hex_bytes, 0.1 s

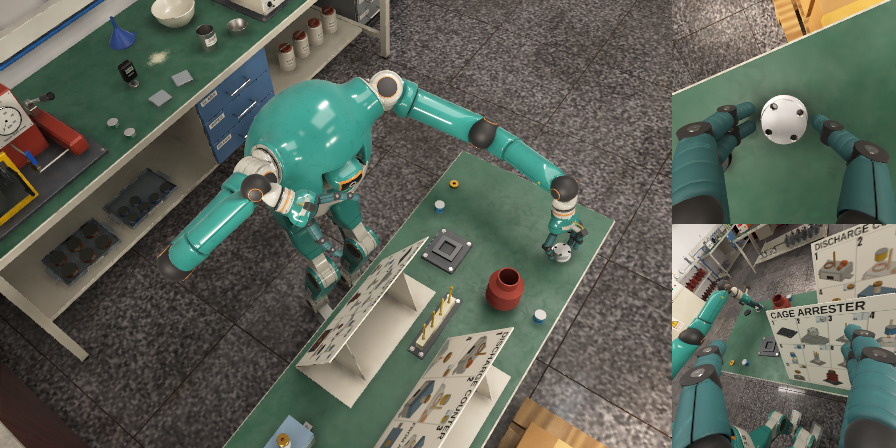R -72 1162 803, 85 51 -13, -35 38 -86, 126, tips 0 -75 146, 12 74 147, -12 74 147. L 553 1498 911, 15 96 -24, -88 2 -47, 63, tips 0 40 145, 12 -40 147, -12 -40 147. Base. Camera 1531, -7 82 57, 100 8 0

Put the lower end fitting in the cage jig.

8008008008008008000008008008008008008008008008008008008008008008007AC8007D780080081D80180081D801800800800
